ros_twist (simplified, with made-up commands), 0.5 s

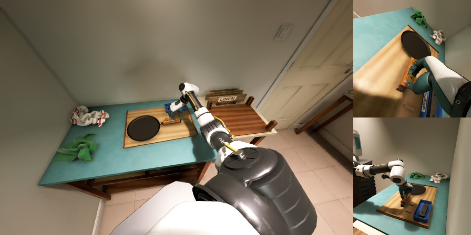R 509 -408 874, -1 0 -100, 44 90 -1, 17, tips 15 31 124, 24 63 124, 6 63 123, -10 42 57, -22 42 51. Base. Head -38 47. Camera 62 -55 1493, 53 -42 -74, -62 -79 1

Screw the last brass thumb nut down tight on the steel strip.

twist: {linear: {x: -0.002, y: -0.001, z: 0.001}, angular: {x: 0.01, y: 0.00, z: -1.75}}
gripper: {position: 0.002}
thumb: {thumb_x: -0.001, thumb_y: 0.002, thumb_z: -0.002}
index: {index_x: -0.001, index_y: -0.004, index_z: -0.001}
middle: {middle_x: 0.000, middle_y: -0.003, middle_z: 0.000}
ring: {ring_x: 0.000, ring_y: 0.000, ring_z: 0.000}
little: {little_x: 0.000, little_y: 0.000, little_z: 0.000}
cmd_vel: {linear: {x: 0.000, y: 0.000}, angular: {z: 0.000}}
head: {pan: 0.00, tilt: 0.00}
